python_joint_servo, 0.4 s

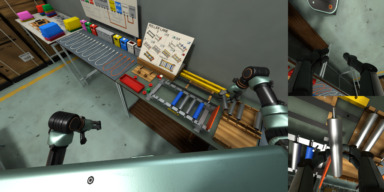R joints 14 53 77 51 -96 99, 452 -575 130, 0 0 -100, -33 -94 0, 25, tips 0 -20 144, 12 22 146, -12 22 146. L joints -19 19 140 17 -107 -66, 331 268 130, 21 0 -98, -15 99 -3, 36, tips 0 27 145, 12 -26 146, -12 -26 147. Torso joints 891. Base. Camera 123 -8 731, 55 -4 -83, -8 -100 0
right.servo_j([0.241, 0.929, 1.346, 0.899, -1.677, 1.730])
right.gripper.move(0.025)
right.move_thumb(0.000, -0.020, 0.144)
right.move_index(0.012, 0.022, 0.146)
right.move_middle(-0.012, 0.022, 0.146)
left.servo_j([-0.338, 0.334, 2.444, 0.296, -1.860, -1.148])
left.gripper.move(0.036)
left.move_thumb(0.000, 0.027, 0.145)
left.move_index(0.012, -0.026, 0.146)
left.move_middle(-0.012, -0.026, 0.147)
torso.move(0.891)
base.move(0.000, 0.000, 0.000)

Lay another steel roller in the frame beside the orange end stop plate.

right.servo_j([0.235, 0.934, 1.358, 0.904, -1.677, 1.739])
right.gripper.move(0.010)
right.move_thumb(0.000, 0.012, 0.127)
right.move_index(0.012, -0.006, 0.134)
right.move_middle(-0.012, -0.006, 0.134)
left.servo_j([-0.341, 0.350, 2.444, 0.309, -1.852, -1.136])
base.move(0.000, -0.021, 0.114)
